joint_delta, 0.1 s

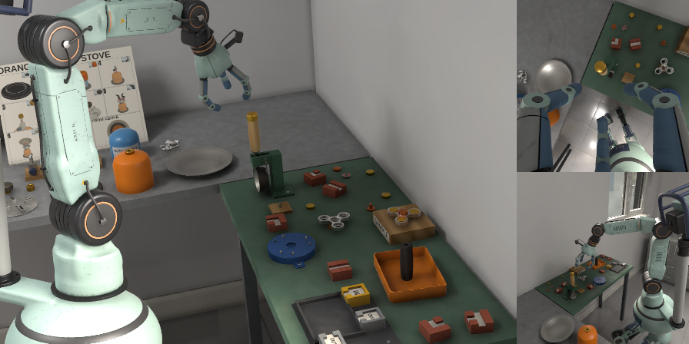R joints 21 -14 105 7 54 127, 407 -131 306, 39 -11 -91, -80 -54 -28, 69, tips 0 -43 147, 37 21 147, -37 21 147. Torso joints 148. Base. Camera -1299 -1098 1050, 79 42 -44, 43 -90 -9

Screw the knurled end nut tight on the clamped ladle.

done
